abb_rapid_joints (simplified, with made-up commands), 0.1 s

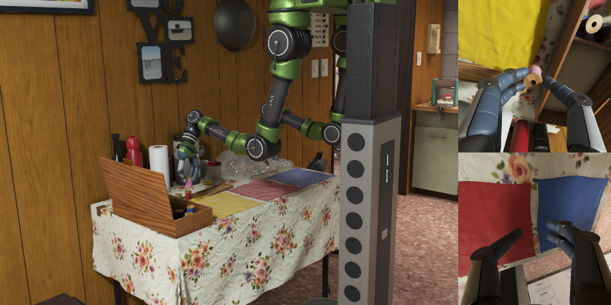R joints -2 2 107 23 -105 103, 466 -210 118, -2 -31 -95, -7 -95 31, 39, tips 0 -29 145, 12 27 147, -12 27 147. L joints -1 12 95 -42 -107 -96, 527 280 135, 0 0 -100, -9 100 0, 20, tips 0 18 144, 12 -18 146, -12 -19 146. Torso joints 674. Base. Camera -782 1545 647, 64 -74 -22, -76 -65 -3
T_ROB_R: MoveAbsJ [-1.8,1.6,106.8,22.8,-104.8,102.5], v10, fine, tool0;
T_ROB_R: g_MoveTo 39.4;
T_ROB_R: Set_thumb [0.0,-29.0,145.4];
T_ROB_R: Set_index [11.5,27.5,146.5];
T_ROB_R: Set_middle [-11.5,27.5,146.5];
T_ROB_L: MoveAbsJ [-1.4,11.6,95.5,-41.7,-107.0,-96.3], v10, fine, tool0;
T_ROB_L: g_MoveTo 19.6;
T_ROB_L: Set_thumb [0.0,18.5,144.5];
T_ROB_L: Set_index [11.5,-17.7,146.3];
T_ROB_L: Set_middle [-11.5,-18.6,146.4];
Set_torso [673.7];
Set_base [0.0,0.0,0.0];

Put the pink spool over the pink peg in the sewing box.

T_ROB_R: g_MoveTo 39.6;
T_ROB_R: Set_thumb [0.0,-29.1,145.9];
T_ROB_R: Set_index [11.5,27.9,146.6];
T_ROB_R: Set_middle [-11.5,27.9,146.6];
T_ROB_L: MoveAbsJ [6.7,9.6,98.0,-42.7,-108.9,-95.2], v400, fine, tool0;
T_ROB_L: g_MoveTo 4.9;
T_ROB_L: Set_thumb [0.0,8.9,140.7];
T_ROB_L: Set_index [11.5,-10.1,144.0];
T_ROB_L: Set_middle [-11.5,-10.0,143.7];
